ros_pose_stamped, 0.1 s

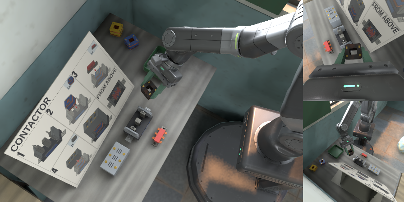R 560 -20 109, 38 52 -77, 81 -59 0, 46. Camera 480 356 982, 7 -36 -93, -96 -27 4
pose: {position: {x: 0.5598, y: -0.0196, z: 0.1092}, orientation: {x: -0.839, y: -0.426, z: -0.302, w: 0.154}}
gripper: {position: 0.0457}

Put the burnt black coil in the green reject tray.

pose: {position: {x: 0.5540, y: -0.0663, z: 0.1073}, orientation: {x: -0.871, y: -0.357, z: -0.313, w: 0.128}}
gripper: {position: 0.0377}
